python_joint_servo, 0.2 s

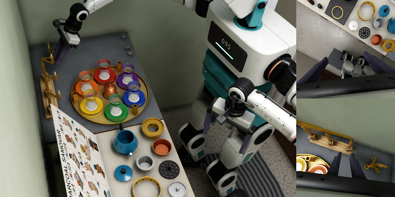R joints 86 65 -100 68 90 -47 8, 620 -523 127, 50 -2 -87, -5 -100 -1, 30. L joints 105 66 -86 136 108 -98 98, 300 240 259, 0 0 -100, 43 -90 0, 128. Torso joints 386. Base. Camera 957 722 1352, -36 -53 -76, -86 51 5
right.servo_j([1.509, 1.132, -1.750, 1.188, 1.579, -0.824, 0.131])
right.gripper.move(0.030)
left.servo_j([1.841, 1.150, -1.501, 2.379, 1.877, -1.707, 1.702])
left.gripper.move(0.128)
torso.move(0.386)
base.move(0.000, 0.000, 0.000)

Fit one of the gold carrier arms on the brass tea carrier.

right.servo_j([1.419, 1.098, -1.669, 1.010, 1.780, -0.759, -0.247])
